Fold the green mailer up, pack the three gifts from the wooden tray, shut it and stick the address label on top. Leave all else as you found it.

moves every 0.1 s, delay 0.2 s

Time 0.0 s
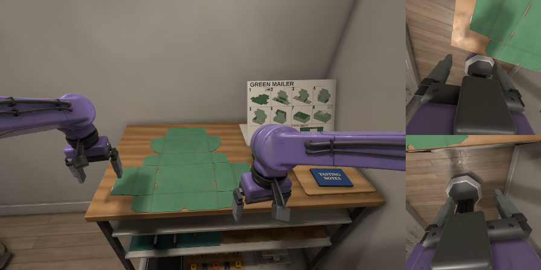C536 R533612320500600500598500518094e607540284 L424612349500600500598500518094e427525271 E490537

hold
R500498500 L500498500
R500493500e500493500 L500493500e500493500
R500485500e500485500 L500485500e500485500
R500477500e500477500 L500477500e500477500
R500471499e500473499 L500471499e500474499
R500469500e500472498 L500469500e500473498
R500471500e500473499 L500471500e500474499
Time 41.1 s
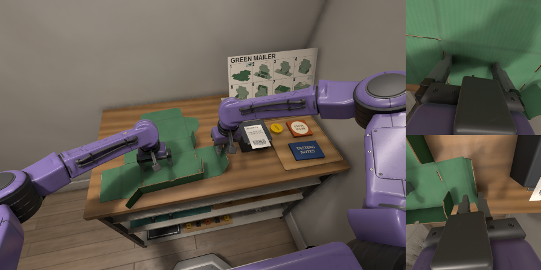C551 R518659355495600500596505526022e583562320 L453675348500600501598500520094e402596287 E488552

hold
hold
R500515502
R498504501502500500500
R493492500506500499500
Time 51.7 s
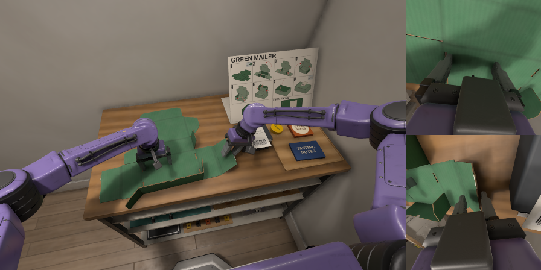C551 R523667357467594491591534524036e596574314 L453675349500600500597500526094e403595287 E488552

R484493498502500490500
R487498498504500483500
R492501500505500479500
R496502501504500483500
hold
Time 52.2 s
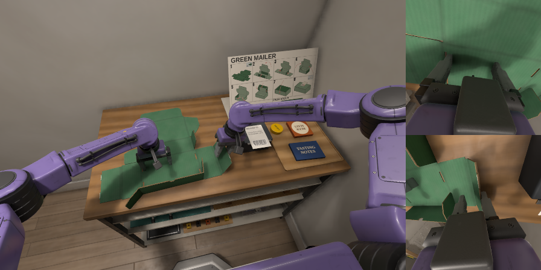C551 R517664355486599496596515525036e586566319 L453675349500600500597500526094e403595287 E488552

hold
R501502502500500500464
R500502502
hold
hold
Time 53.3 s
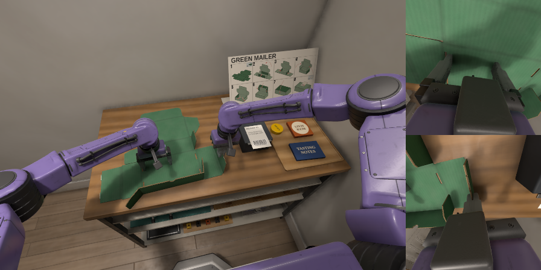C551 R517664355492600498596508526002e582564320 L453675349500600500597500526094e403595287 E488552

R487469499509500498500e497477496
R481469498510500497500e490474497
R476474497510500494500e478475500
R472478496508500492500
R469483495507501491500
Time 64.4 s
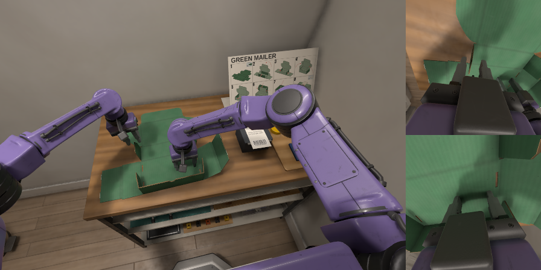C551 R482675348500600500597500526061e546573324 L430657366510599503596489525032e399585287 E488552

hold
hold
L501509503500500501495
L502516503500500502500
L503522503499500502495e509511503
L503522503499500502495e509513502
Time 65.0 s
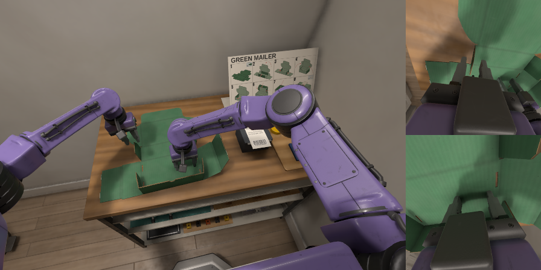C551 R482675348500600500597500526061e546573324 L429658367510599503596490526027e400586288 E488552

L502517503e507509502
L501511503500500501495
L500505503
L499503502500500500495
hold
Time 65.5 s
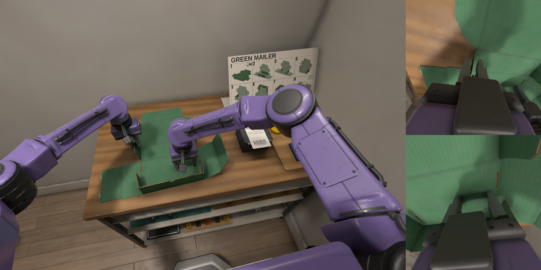C551 R482675348500600500597500526061e546573324 L431665367507600502596492526017e403589289 E488552

L499502502500500500497
hold
L500502502500500500497
hold
L499501502500500501497
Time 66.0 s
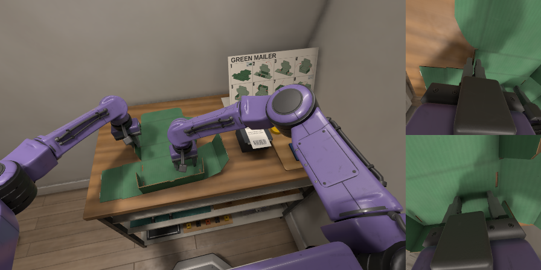C551 R482675348500600500597500526061e546573324 L431665367507600502596492526003e403589289 E488552

L501498499504500505500
L503494496509499510500
L504492492513499512505
L504491488513499509500
L506490483510499506500e478490485
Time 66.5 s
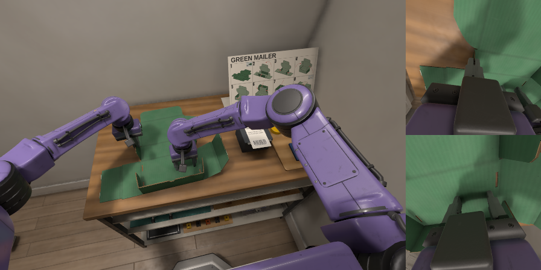C551 R482675348500600500597500526061e546573324 L432663366499599511597498526002e398586286 E488552

L508490478507498505500
L512492474504495505500
L514495472502493505505
L516501471501491503500
L516506472501489501500e499500499
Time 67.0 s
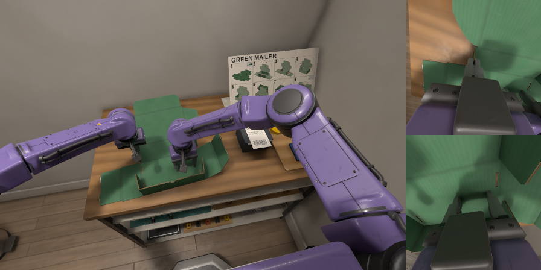C551 R482675348500600500596500528061e547573324 L434660357486595527595505531003e391581282 E488552

L515511473501489498500
L514515475502491496500
L511518478503494495500
L509519481502497496500
L506516488500499497505
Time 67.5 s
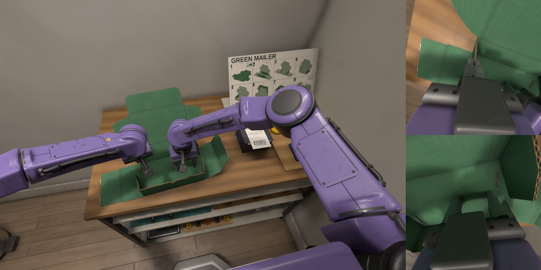C551 R482676348500600500596500528061e546573324 L439662346479593530589505545003e389582281 E488552

hold
hold
hold
hold
hold
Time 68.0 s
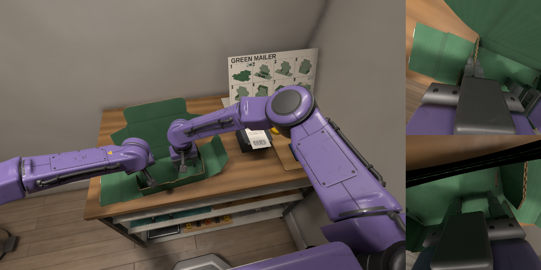C551 R482676348500600500596500528061e546573324 L441665342481593532588502547002e388583280 E488552

L501505502498501499505
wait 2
L501507500498501499490
R502511501 L501508499
R502503501499501500500 L501509498
R502492500499500500496e507496501 L501510497
R504473500
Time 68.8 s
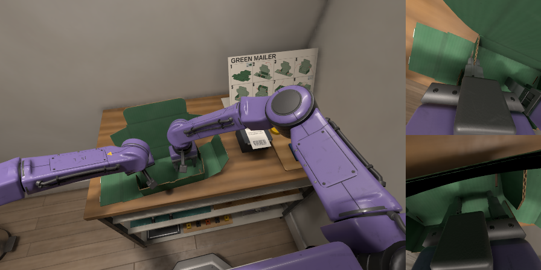C551 R482676348500600500596500528061e546573324 L441665341480592533588502547002e388583279 E488552

R504453500500500501500
R506440502e519463498
R509437503500499500493
R518439507499499503500
R531446511499500506487
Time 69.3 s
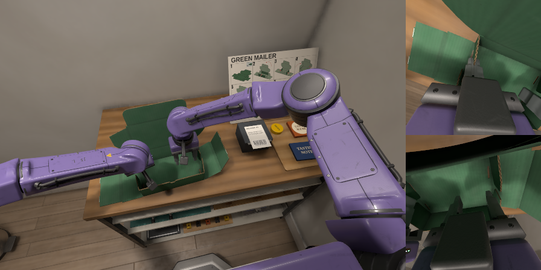C552 R484656347499600500596501529050e554561323 L441665340480592534588502547002e388582278 E488552

R547462516499500511500e569488490
R560478519499500514487e582503485
R568489522499499517500e588516478
R569494522499499518490e582521471
R563502520499499517500e568527470
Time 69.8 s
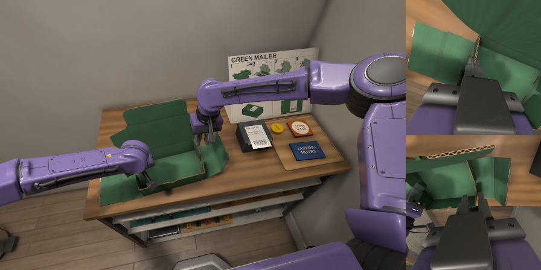C552 R505639354482598499594517529024e584555317 L441665340480592534588502547002e388582278 E488552

R553514516499499515500
R535529511499500511500
R518541506499500507500
R506548503499500504500
R502547502499499503500
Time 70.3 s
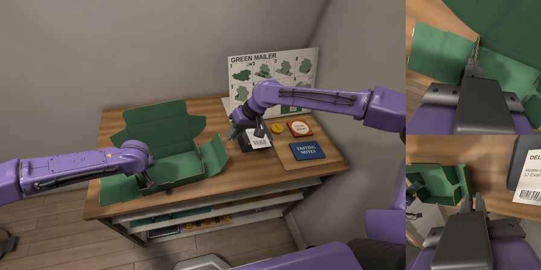C552 R525647360461592498588538530014e604567308 L441665340480592534588502547002e387582278 E488552

R501532501
hold
R500503501
hold
hold
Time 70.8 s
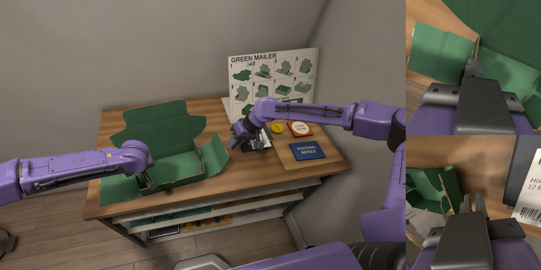C552 R526659360459591497586540530014e603572309 L441665340480592533588502547002e388582278 E488552

hold
hold
hold
R500500500
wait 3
R487509498500501500507e494505505
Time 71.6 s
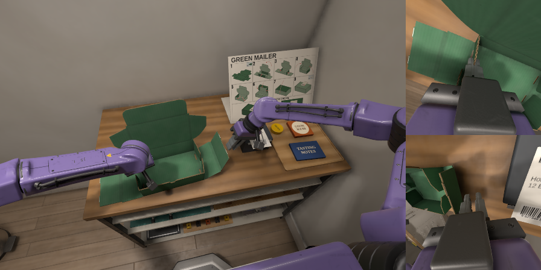C552 R526659360459591497586540530014e603572309 L441665340480592534588502547002e388582278 E488552

R475514495501501500512
R466507491
R466492491499500503509
R464482491497499509500
R461482490496498514510
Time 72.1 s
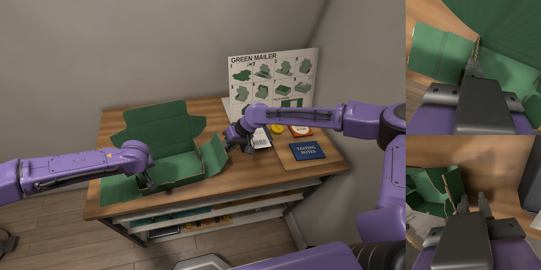C552 R517661357458591498586541530034e599572312 L441665340480592533588502547002e388582278 E488552

R459488489496498515500e495512504 L500508499497500499500
R459493489497499512500e491511507
R463498489e487507509 L500508499
R467501490500500502500e483501510
R475505492504501495500
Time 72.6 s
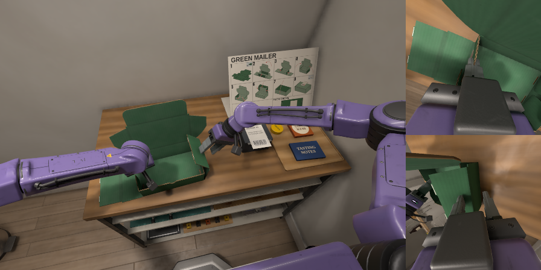C552 R499655352443581492577557529044e595575315 L441665340480592534588502547002e387582278 E488552

R481507495508502488500
R487509498514503483500
R491511502518505481500e454457511
R495513505521506482500e449460508
R497513506520506484500
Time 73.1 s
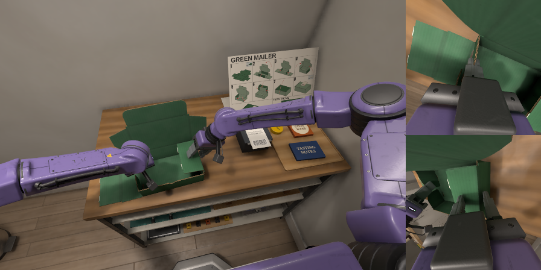C552 R491658349457590507586538533045e581564320 L441665340480592534588502547002e388583278 E488552

R498511506514504490500
hold
hold
hold
hold
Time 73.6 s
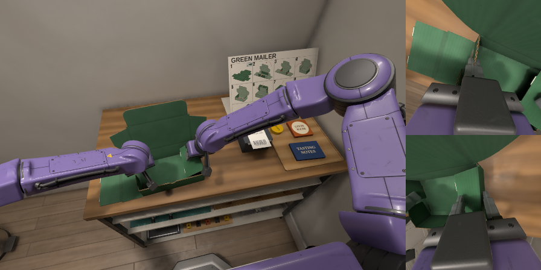C552 R490661351472592526592519534045e568556322 L441666340480592534588502547002e388583279 E488552

R499502502500500500497
R499502502500500500509
hold
hold
hold
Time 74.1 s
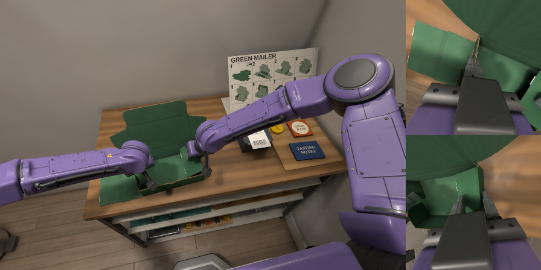C552 R490661351472592526592519534044e568556322 L441666340480592534588502547002e388583278 E488552

R500507504506501497494
R501512507512503495500
R500516509516505494500
R500517510515505495500
R503516510513505495500
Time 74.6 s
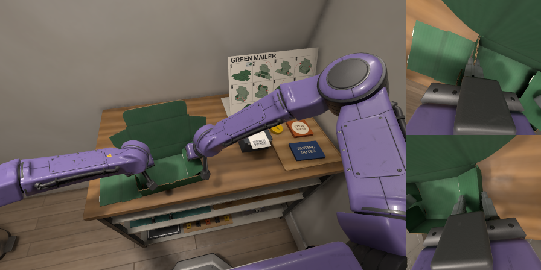C551 R491664352477590538594510533039e563556322 L441666340480592534588502547002e388583279 E488552

R505514509509504496493
R507513507506503497500
R506514506503501498490
R506511504
R503508503500500499490
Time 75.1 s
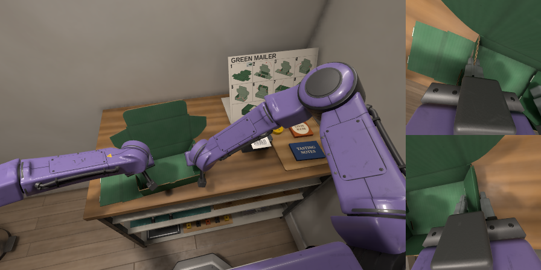C551 R492668355484585551596501529025e559561324 L441666340480592534588502547002e388583279 E488552

R502504502500501499476
hold
hold
hold
hold
